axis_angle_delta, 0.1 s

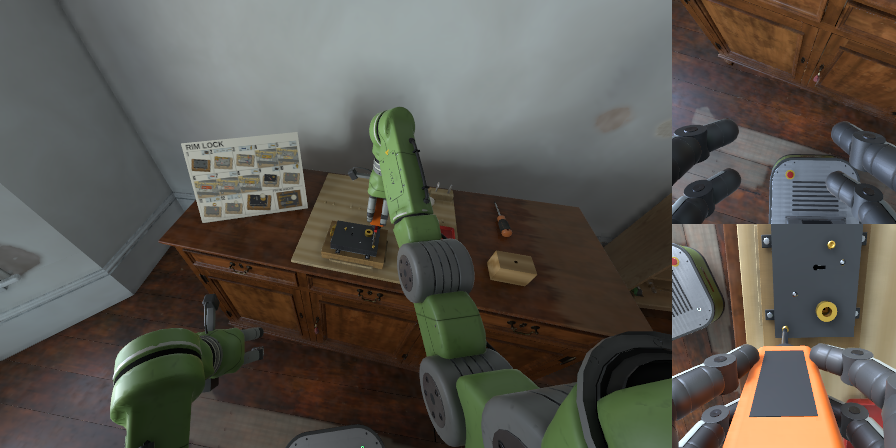R 613 -189 1180, -1 0 -100, 94 -34 -1, 31, tips 19 -23 145, 18 24 146, -18 26 146, -18 -25 146. L 312 170 1151, 42 0 -91, 0 -100 0, 58, tips 18 37 147, 18 -37 147, -18 -37 147, -18 37 147. Base. Camera 113 -9 1693, 68 -8 -73, -12 -99 0

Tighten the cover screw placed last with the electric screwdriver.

right position: -0.1 -0.1 -0.3; gripper: 1.6; thumb: -0.1 3.1 -1.6; index: 0.2 -4.5 -2.6; middle: 0.2 -4.7 -2.8; ring: 0.2 4.7 -2.8
left position: 0.0 0.0 0.0; gripper: 5.8; index: 0.0 0.0 0.0; middle: 0.0 0.0 0.0; ring: 0.0 0.1 0.1
base: 0.0 0.0 0.0
